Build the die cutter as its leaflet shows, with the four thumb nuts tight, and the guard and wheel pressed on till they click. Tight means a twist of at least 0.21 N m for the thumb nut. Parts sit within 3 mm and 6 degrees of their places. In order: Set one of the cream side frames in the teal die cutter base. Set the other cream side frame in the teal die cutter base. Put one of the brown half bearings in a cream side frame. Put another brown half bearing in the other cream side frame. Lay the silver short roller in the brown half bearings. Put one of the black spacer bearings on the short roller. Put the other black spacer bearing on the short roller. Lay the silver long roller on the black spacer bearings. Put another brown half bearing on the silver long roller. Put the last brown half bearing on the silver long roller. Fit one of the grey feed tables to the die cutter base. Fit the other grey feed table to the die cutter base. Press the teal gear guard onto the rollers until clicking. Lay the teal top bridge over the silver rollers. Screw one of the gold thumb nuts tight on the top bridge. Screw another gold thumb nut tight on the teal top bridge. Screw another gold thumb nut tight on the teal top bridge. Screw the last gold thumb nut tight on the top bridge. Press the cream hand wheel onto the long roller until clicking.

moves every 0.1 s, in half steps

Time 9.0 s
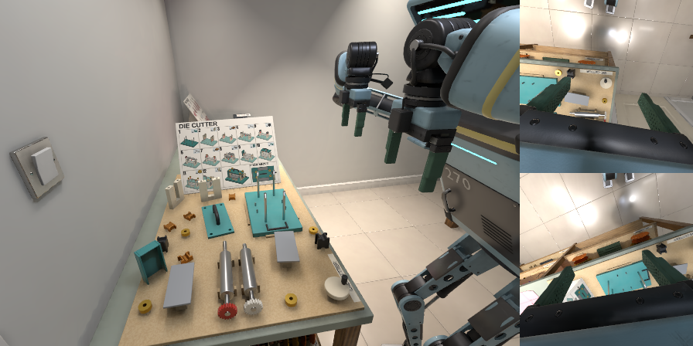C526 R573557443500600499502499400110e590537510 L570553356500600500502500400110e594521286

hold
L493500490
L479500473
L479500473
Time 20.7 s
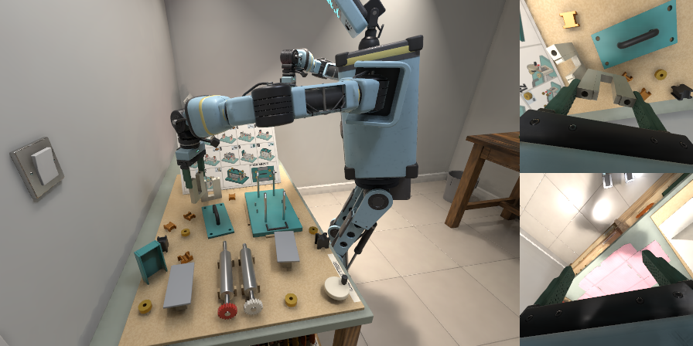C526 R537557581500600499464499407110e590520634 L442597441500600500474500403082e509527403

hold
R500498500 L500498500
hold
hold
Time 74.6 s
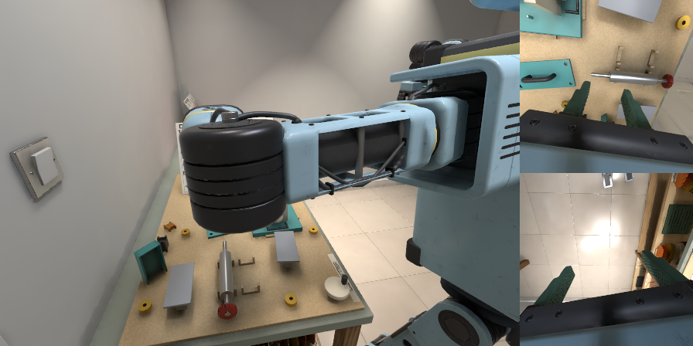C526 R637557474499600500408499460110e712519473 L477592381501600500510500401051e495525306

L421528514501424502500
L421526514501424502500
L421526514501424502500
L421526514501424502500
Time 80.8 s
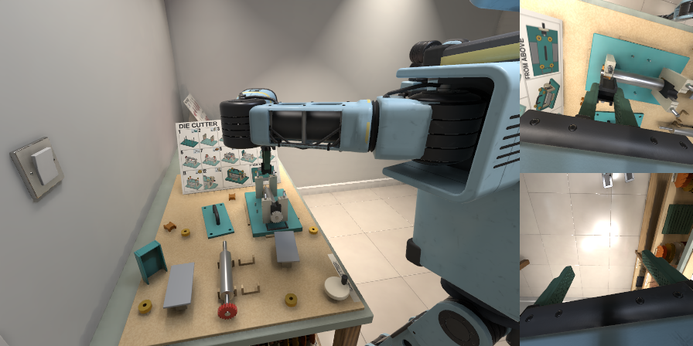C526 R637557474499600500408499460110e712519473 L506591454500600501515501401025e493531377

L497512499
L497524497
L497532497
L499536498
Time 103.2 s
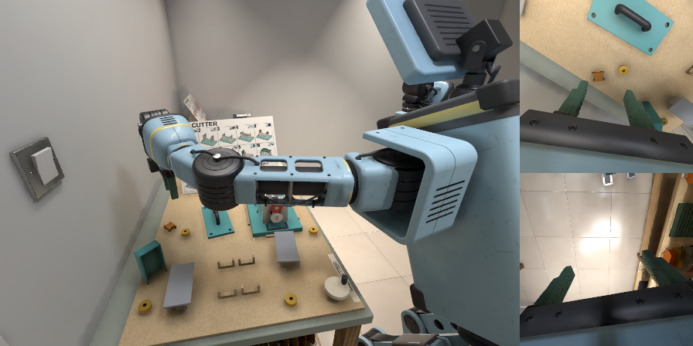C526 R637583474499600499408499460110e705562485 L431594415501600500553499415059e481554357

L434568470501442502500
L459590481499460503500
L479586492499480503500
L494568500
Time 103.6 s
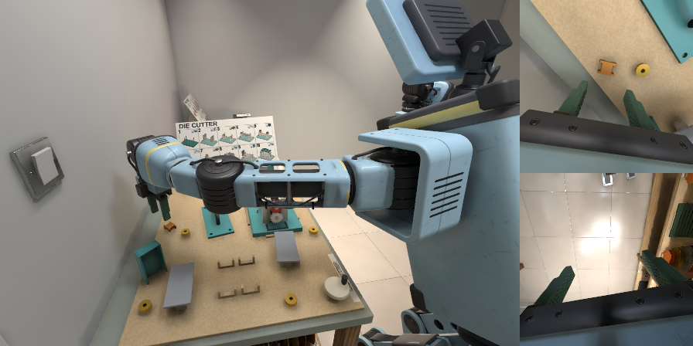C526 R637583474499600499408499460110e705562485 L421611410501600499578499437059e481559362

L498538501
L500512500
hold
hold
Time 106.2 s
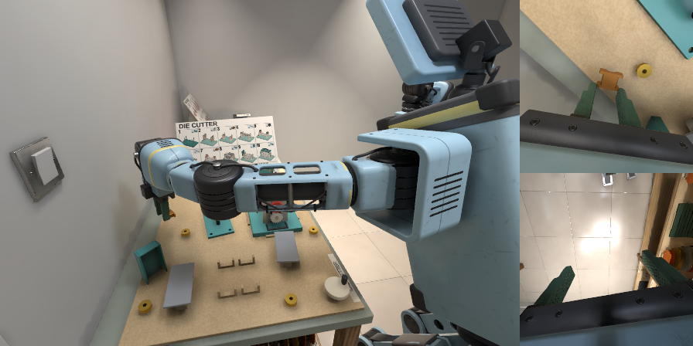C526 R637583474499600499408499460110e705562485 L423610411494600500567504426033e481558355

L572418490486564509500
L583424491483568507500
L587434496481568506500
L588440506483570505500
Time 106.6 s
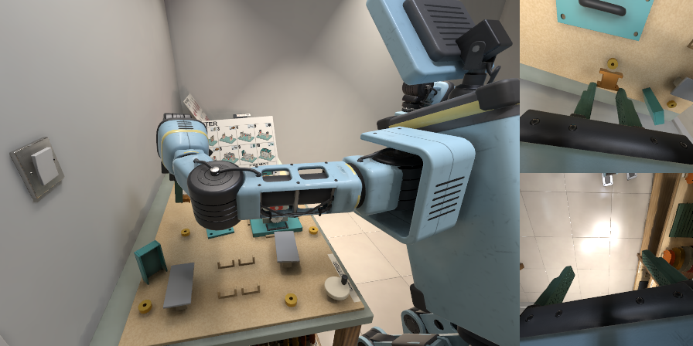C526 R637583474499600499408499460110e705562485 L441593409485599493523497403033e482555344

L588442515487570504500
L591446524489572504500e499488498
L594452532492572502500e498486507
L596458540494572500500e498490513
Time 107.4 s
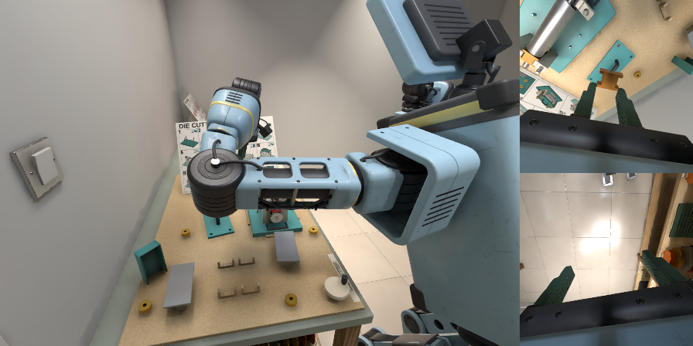C526 R637583474499600499408499460110e705562485 L483575422478597506424487436033e481550348

L612512524495568485500
L601534509490560482500
L587552492488550481500
L564558482486532481500
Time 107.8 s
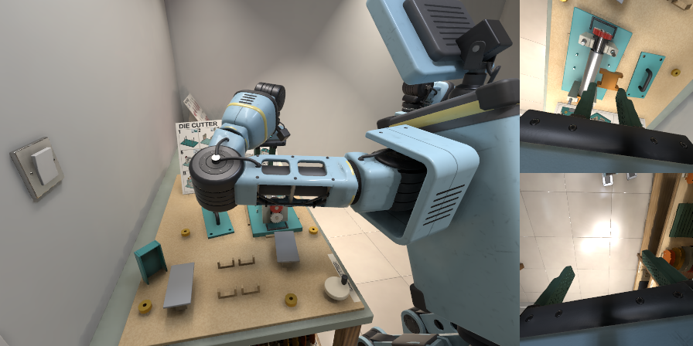C526 R637583474499600499408499460110e705562485 L503579424491599507404493472033e481551352

L544558478487518485500
L522558485491508490500
L506554494
L500532500
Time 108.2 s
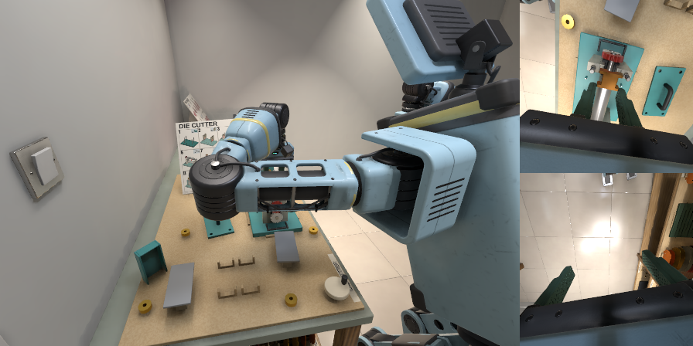C526 R637583474499600499408499460110e705562485 L510594421500600500401500485033e481555350

hold
hold
L500500500
L500502500
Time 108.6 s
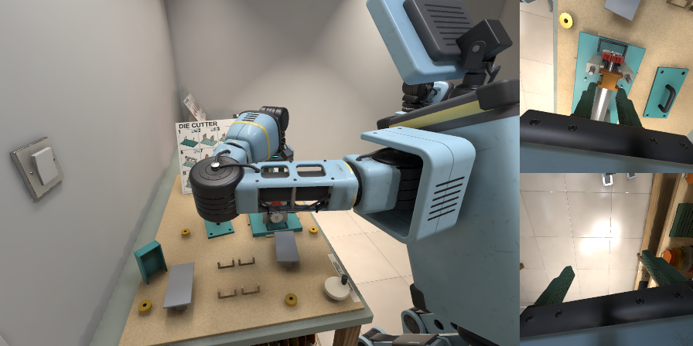C526 R637583474499600499408499460110e705562485 L510595421500600500401500484033e481555350

L499514498
L499524496
L499524496
L499518498
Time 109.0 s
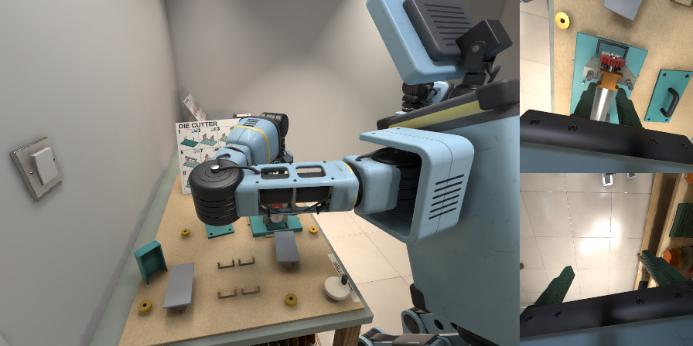C526 R637583474499600499408499460110e705562485 L510599420500600500401500484033e481556349

L499516498
L500516500
L500516500
L500514500
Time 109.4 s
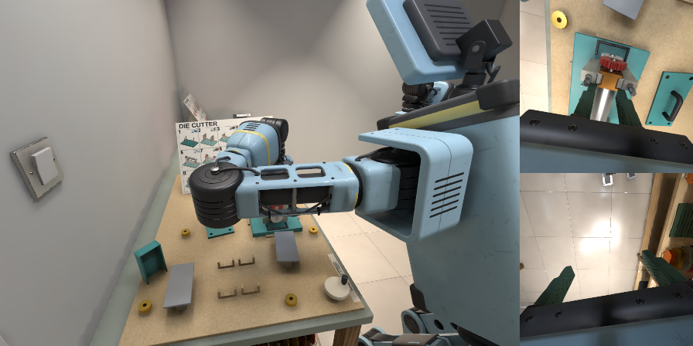C526 R637583474499600499408499460110e705562485 L510603420500600500401500484033e481557348

L500508500
hold
hold
Re504492499 L500500500
hold
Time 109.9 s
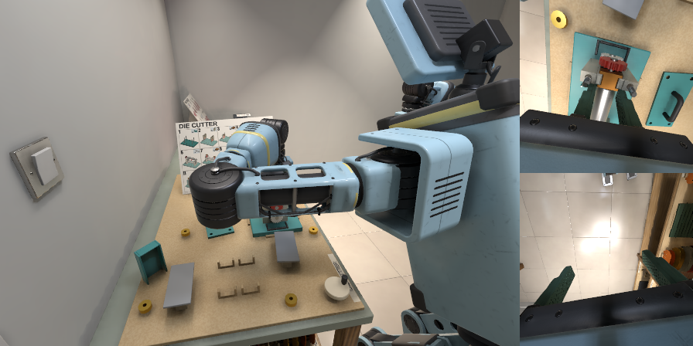C526 R637583474499600499408499460110e705562485 L510603420500600500401500484033e481557348

hold
hold
L500500500500500500514
L500500500500500500511
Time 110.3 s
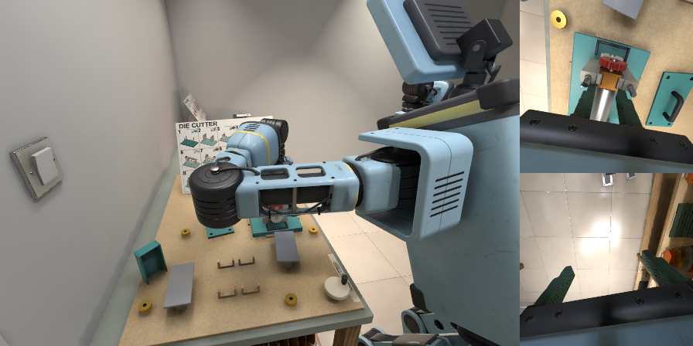C526 R637583474499600499408499460110e706561485 L510603420500600500401500484040e481557348

hold
hold
L500488500498496501500
L501460497494490500500
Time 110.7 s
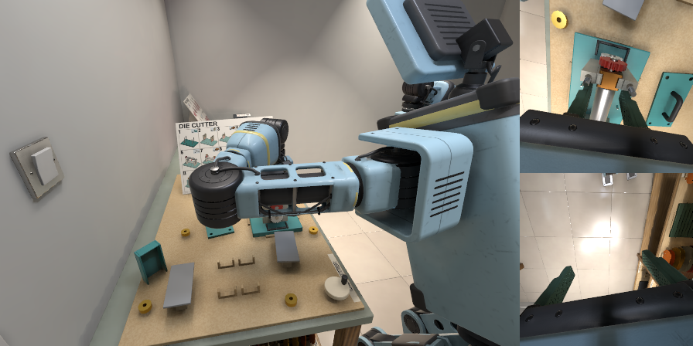C526 R637583474499600499408499460110e706561485 L510603420500600500401500484044e481557348

L509448482486478496540
L526470450472458490540
L540498419462442485540
L548518391456434480534
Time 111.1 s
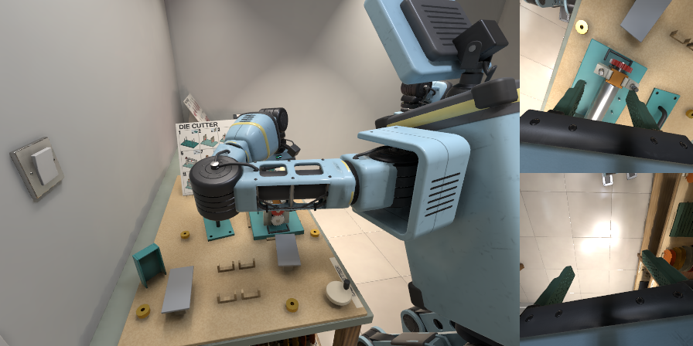C526 R637583475499600499408499460110e706561485 L514596416507599488407502463067e481555350

L549538380456432474500
R500496492502500499500 L538560377458430465500
L495500506506504500500 B500500500
R497498499500500500500
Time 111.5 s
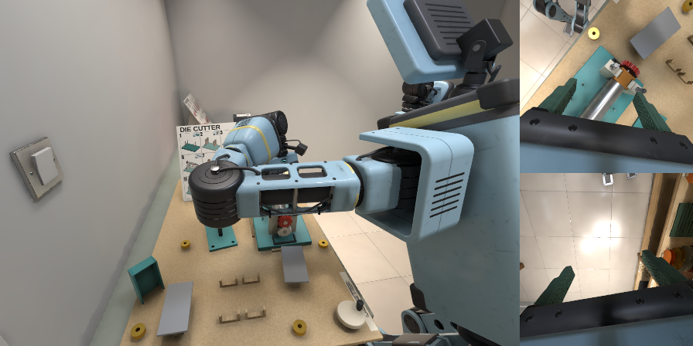C526 R637583474500600500408499460110e706561485 L518595406516596475418498443093e481556348

hold
hold
hold
L499470503
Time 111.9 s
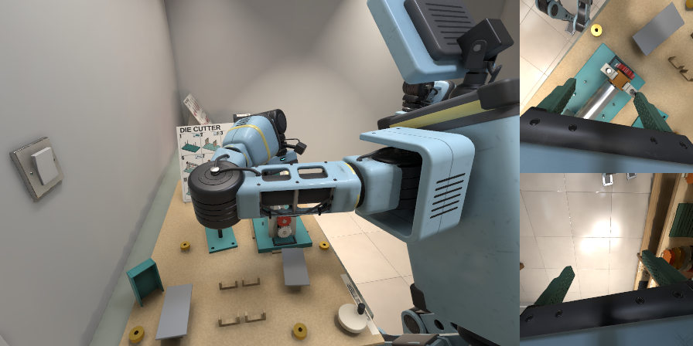C526 R637583474499600500408499460110e706561485 L518595405517596476419500441094e481556346

L498438501
L500436500
L502450499
L500472500
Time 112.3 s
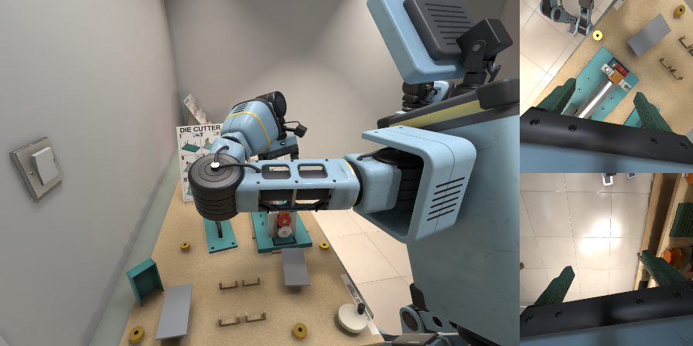C526 R637583474499600499408499460110e706561485 L517582405517596476420500441094e481553349

L500492500
hold
L500500500
hold
B503498505
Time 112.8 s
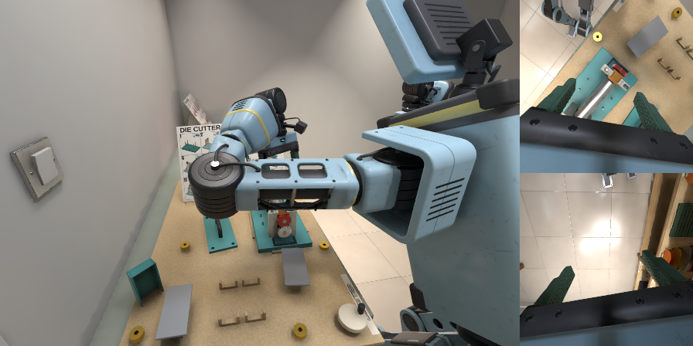C526 R637583474499600499408499460110e706561485 L517581405517596476420500441094e481553349

B507495515
B512492527
B517489538
B521485547
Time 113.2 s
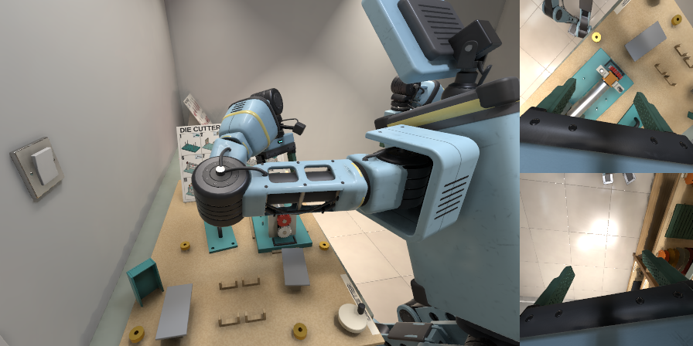C526 R628583482499600500412499452110e697561496 L515581402520596478425500433094e484553344

B525483556
B528481563
B531480568
B533479572
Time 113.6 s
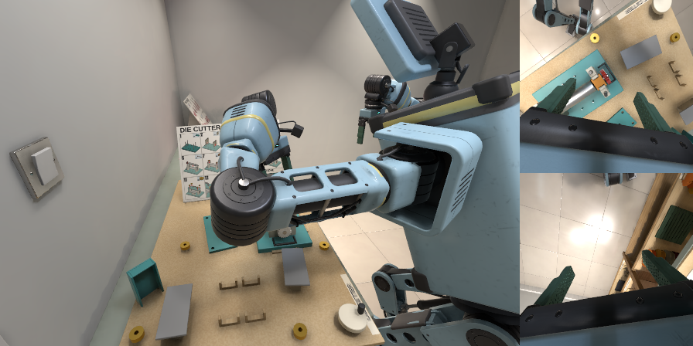C526 R607583495499600499424499435110e674561522 L513581394523596482440500420094e493553332

B534478576
B534478577
B534479576
B534479574
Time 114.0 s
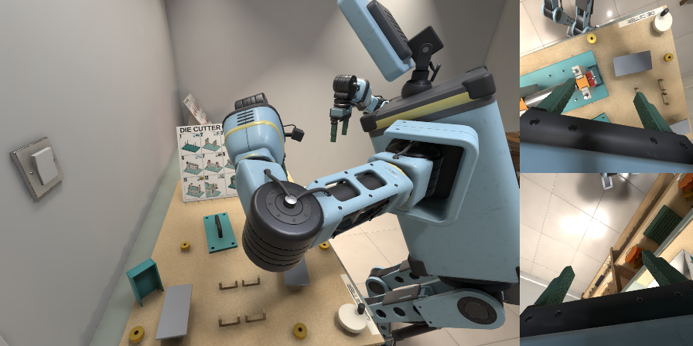C526 R584583503500600499439499421110e638561546 L512581385527596487458500409094e507553319

B532480570
B529481565
B525483558
B521485549
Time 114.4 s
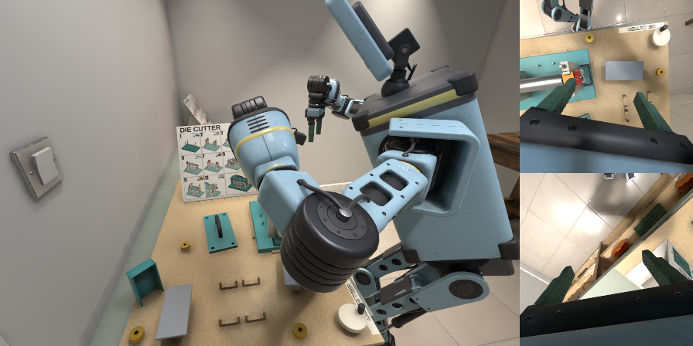C526 R556583507500600499458499409110e604561560 L513581376529596494479500402094e521553311

B518488540
B513491529
B508494518
B503498508
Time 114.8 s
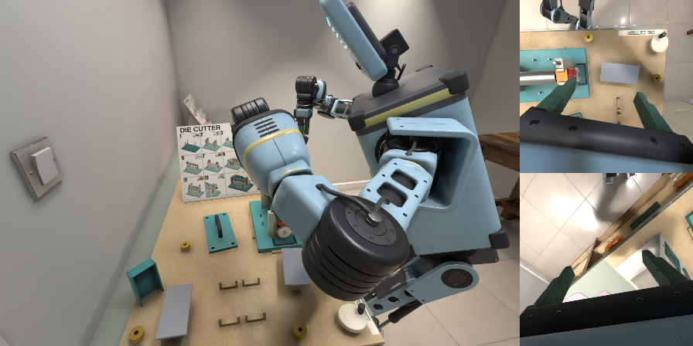C526 R546583507500600499465499406110e587561564 L513581373529595496487500401094e528553308

hold
hold
hold
hold
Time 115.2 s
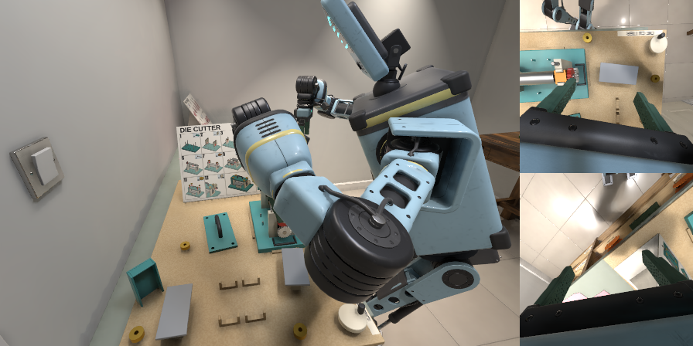C526 R547583507500600499465499406110e587561564 L513581373529596496487500401094e528553308

hold
hold
L503518470501518504506
L505538436503538510500
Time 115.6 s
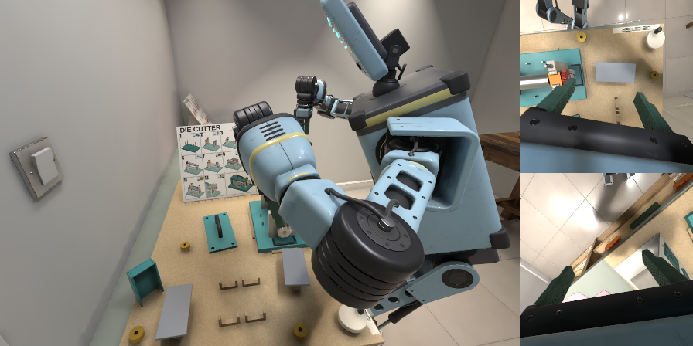C526 R546583507500600499465499406110e587561564 L514584368527596494477500403100e531553306

L510550411505552515500
L511558398507560517500
L511560394509564516500
L511558398509564514500
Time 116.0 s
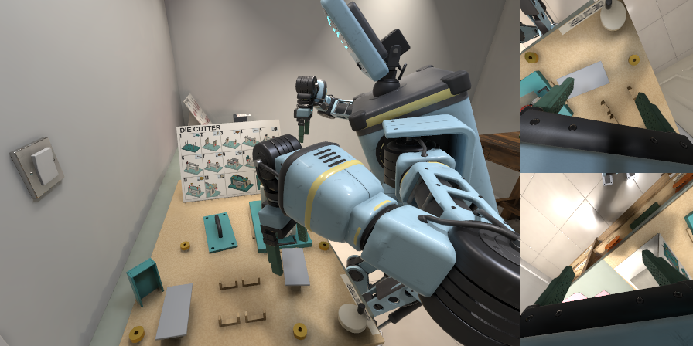C526 R547583507500600499465499406110e586561564 L516597346511599492437501422100e556551293

L512558402510564514500e638484472
L511558407512562511500e629492483
L511556407513560509500e613494494
L513556406515560508500e597496503
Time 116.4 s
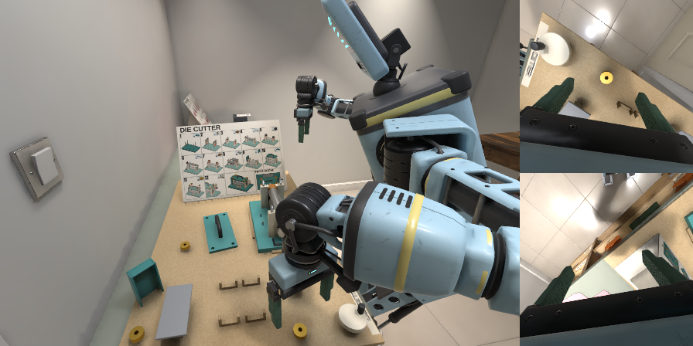C526 R547583507500600499465499406110e587561564 L518610325501600499409501459100e584549289

L512550417514554506500e575500506
L511540434512544505500e546502507
L507526456507530502500e524504503
L502510480
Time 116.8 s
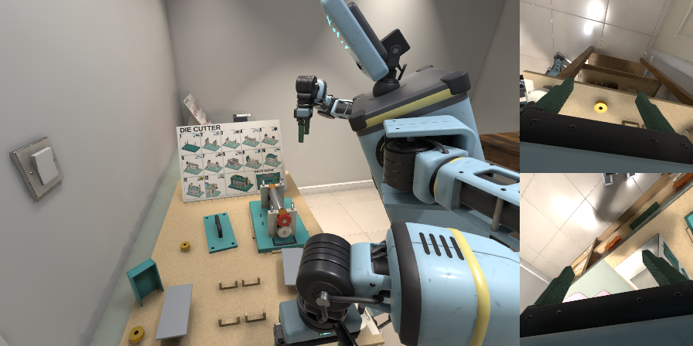C526 R547583507500600499465499406110e586561564 L520618312499600507401500487100e595549290

hold
hold
hold
hold
L497520505
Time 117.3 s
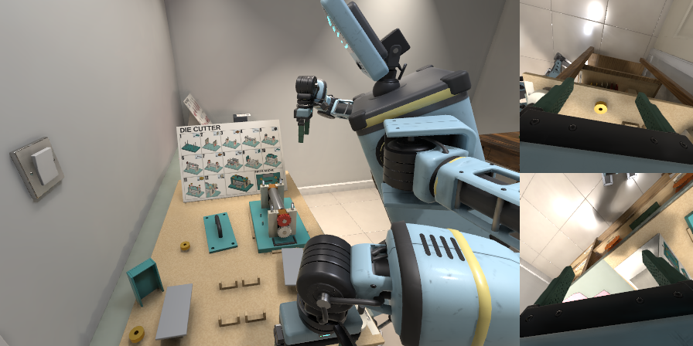C526 R547583507500600499465499406110e586561564 L520618312499600507401500487100e595549290

L496540508
L494546506
L494544506
L496530508
